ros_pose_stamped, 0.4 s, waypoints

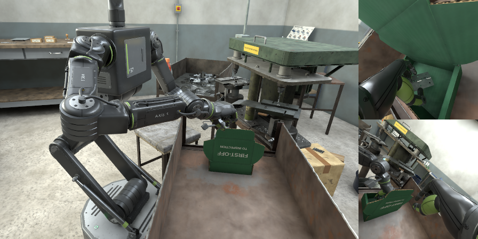R 497 -81 887, 25 39 -88, 48 74 47, 0, tips 14 36 125, 16 58 126, 6 43 74, -10 40 66, -21 39 59. L 511 88 638, 2 0 -100, -91 42 -2, 26, tips 17 -19 107, 17 -76 107, 6 -45 64, -10 -42 57, -22 -41 52. Base. Camera 597 -857 1253, -31 86 -41, 94 34 2
right_pose: {position: {x: 0.4972, y: -0.0810, z: 0.8866}, orientation: {x: 0.274, y: 0.931, z: 0.231, w: 0.066}}
right_gripper: {position: 0.0000}
right_thumb: {thumb_x: 0.0145, thumb_y: 0.0356, thumb_z: 0.1249}
right_index: {index_x: 0.0158, index_y: 0.0575, index_z: 0.1260}
right_middle: {middle_x: 0.0065, middle_y: 0.0434, middle_z: 0.0740}
right_ring: {ring_x: -0.0097, ring_y: 0.0401, ring_z: 0.0660}
right_little: {little_x: -0.0214, little_y: 0.0391, little_z: 0.0594}
left_pose: {position: {x: 0.5114, y: 0.0876, z: 0.6384}, orientation: {x: -0.538, y: 0.843, z: -0.006, w: 0.007}}
left_gripper: {position: 0.0262}
left_thumb: {thumb_x: 0.0165, thumb_y: -0.0189, thumb_z: 0.1065}
left_index: {index_x: 0.0167, index_y: -0.0756, index_z: 0.1074}
left_middle: {middle_x: 0.0063, middle_y: -0.0447, middle_z: 0.0639}
left_ring: {ring_x: -0.0103, ring_y: -0.0424, ring_z: 0.0571}
left_little: {little_x: -0.0215, little_y: -0.0410, little_z: 0.0522}
base: {forward: 0.0000, left: 0.0000, turn_left: 0.000}

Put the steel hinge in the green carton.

right_gripper: {position: 0.0006}
right_thumb: {thumb_x: 0.0150, thumb_y: 0.0354, thumb_z: 0.1244}
right_index: {index_x: 0.0158, index_y: 0.0576, index_z: 0.1254}
right_middle: {middle_x: 0.0065, middle_y: 0.0434, middle_z: 0.0741}
right_ring: {ring_x: -0.0098, ring_y: 0.0403, ring_z: 0.0661}
right_little: {little_x: -0.0215, little_y: 0.0392, little_z: 0.0599}
left_pose: {position: {x: 0.5131, y: 0.0898, z: 0.6233}, orientation: {x: -0.538, y: 0.843, z: -0.006, w: 0.007}}
left_gripper: {position: 0.0111}
left_thumb: {thumb_x: 0.0165, thumb_y: -0.0226, thumb_z: 0.1056}
left_index: {index_x: 0.0163, index_y: -0.0719, index_z: 0.1068}
left_middle: {middle_x: 0.0063, middle_y: -0.0448, middle_z: 0.0640}
left_ring: {ring_x: -0.0105, ring_y: -0.0426, ring_z: 0.0569}
left_little: {little_x: -0.0211, little_y: -0.0410, little_z: 0.0521}
